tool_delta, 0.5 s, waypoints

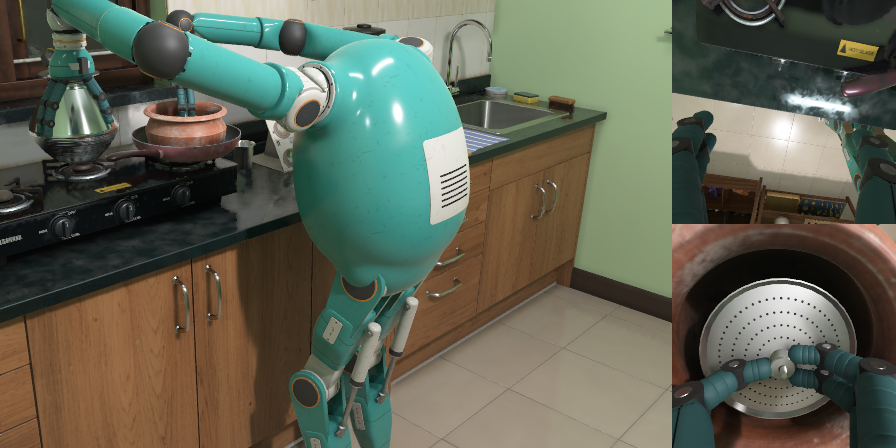R -364 448 1852, 2 100 -10, 28 -10 -95, 13, tips 0 -18 130, 12 12 131, -12 11 131. L -501 362 1463, 0 100 0, 59 0 81, 126, tips 0 75 145, 12 -74 147, -12 -74 147. Base. Camera 661, 1 36 93, 100 -3 0

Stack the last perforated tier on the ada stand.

R500501491502501495506t500496500i500504500m500504500 L500500500 B500500500
